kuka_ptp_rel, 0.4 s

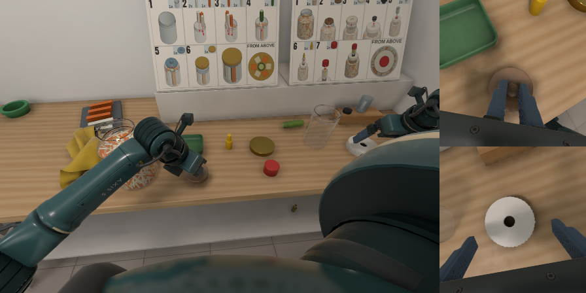R joints -34 43 67 102 -126 89 -1, 230 -676 66, 36 -25 -90, -56 -83 0, 110. L joints 57 -1 -70 86 -131 79 10, 437 -162 38, 19 -41 -89, -91 -41 0, 17. Torso joints 394. Camera 99 -41 474, 61 -36 -71, -51 -86 0

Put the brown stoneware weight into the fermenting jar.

L: PTP_REL {A1 0.89, A2 -0.12, A3 0.55, A4 0.63, A5 0.66, A6 1.11, A7 0.42}
L: GRIP(1.0)
